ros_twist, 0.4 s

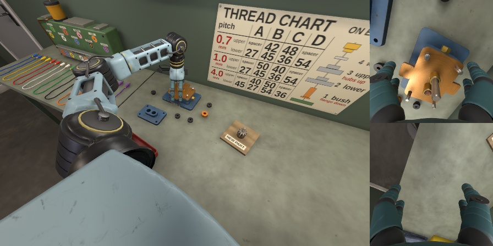R 376 -249 270, -1 0 -100, 66 75 -1, 112, tips 19 -66 131, 19 66 131, -19 66 131, -19 -66 131. L 463 489 56, 0 0 -100, 74 68 0, 112, tips 19 73 126, 19 -74 127, -19 -73 127, -19 73 127. Base. Head 47 52. Camera 104 55 514, 42 44 -79, 73 -68 0

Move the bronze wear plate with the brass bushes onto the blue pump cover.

right_twist: {linear: {x: 0.000, y: 0.000, z: 0.000}, angular: {x: 0.00, y: 0.00, z: 0.00}}
right_gripper: {position: 0.112}
right_thumb: {thumb_x: 0.000, thumb_y: 0.000, thumb_z: 0.000}
right_index: {index_x: 0.000, index_y: 0.000, index_z: 0.000}
right_middle: {middle_x: 0.000, middle_y: 0.000, middle_z: 0.000}
right_ring: {ring_x: 0.000, ring_y: 0.000, ring_z: 0.000}
left_twist: {linear: {x: -0.001, y: 0.002, z: 0.000}, angular: {x: 0.00, y: 0.00, z: 0.00}}
left_gripper: {position: 0.110}
left_thumb: {thumb_x: -0.001, thumb_y: -0.026, thumb_z: 0.012}
left_index: {index_x: 0.000, index_y: 0.033, index_z: 0.012}
left_middle: {middle_x: 0.000, middle_y: 0.029, middle_z: 0.012}
left_ring: {ring_x: 0.000, ring_y: -0.027, ring_z: 0.012}
cmd_vel: {linear: {x: 0.000, y: 0.000}, angular: {z: 0.000}}
head: {pan: 0.00, tilt: 0.00}
